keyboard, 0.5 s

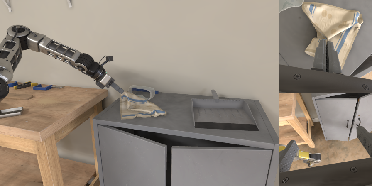R -317 71 267, 27 56 78, 95 -5 -30, 110. L -98 293 911, 66 71 26, 36 0 -93, 2. Camera 1306, -1 32 95, 100 3 0

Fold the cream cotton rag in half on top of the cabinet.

L> d8 f59 s49 e4 z2
